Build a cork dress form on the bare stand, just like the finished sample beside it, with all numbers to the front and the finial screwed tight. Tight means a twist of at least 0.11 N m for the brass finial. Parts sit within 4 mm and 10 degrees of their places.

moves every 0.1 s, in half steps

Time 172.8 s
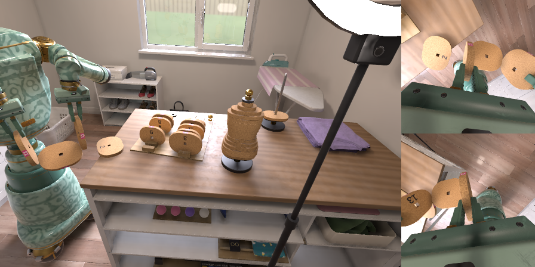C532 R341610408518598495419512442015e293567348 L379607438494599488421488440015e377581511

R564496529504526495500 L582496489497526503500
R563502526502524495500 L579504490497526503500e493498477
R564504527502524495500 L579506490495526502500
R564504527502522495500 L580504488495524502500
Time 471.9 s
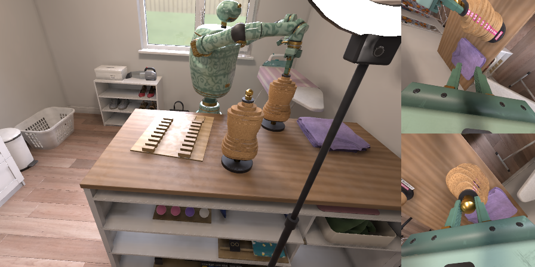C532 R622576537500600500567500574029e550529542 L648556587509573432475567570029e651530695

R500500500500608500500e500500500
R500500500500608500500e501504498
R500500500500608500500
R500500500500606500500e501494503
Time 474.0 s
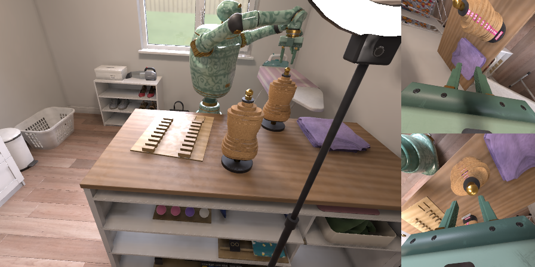C532 R615562535501600491589495455045e542517543 L649556587509573432475567570029e651530695

R415478483472480498500
R419480485472480498500
R431484488476484500500
R447486491480488500500
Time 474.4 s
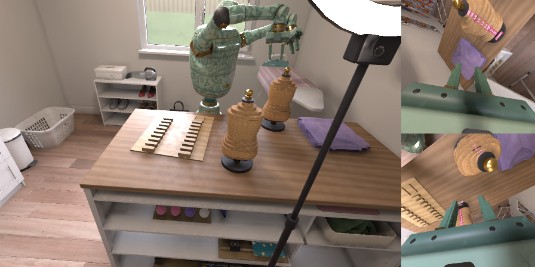C532 R599558532506596473594485470045e524511536 L648556587509573432475567570029e651530695

R469492495488492501500
hold
R498500499
hold
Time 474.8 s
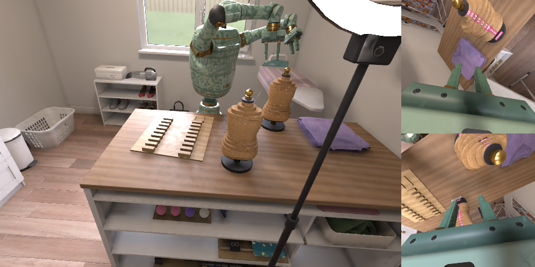C532 R595557531507594468595484474045e520511535 L648556587509573432475567570029e651530695

hold
hold
hold
hold
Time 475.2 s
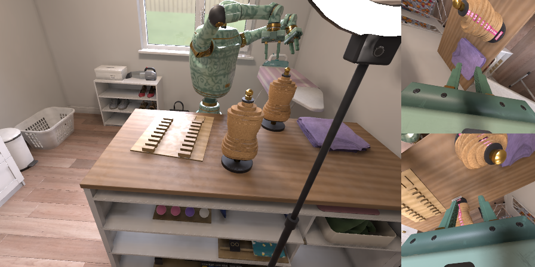C532 R595557531507595468595484474045e520511535 L648556587509573432475567570029e651530695

hold
hold
hold
hold
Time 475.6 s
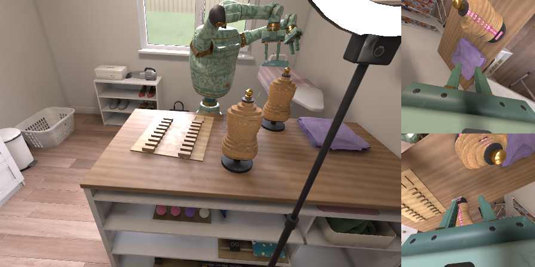C532 R595557531507595468595484474045e520511535 L648556587509573432475567570029e651530695

hold
hold
hold
hold
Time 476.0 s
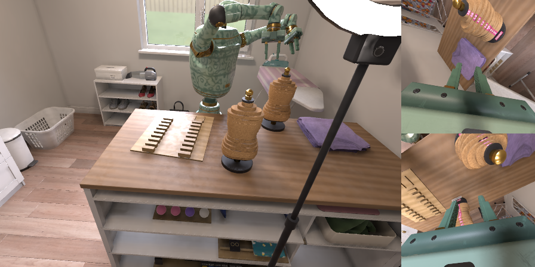C532 R595557531507595468595484474045e520511535 L648556587509573432475567570029e651530695

done
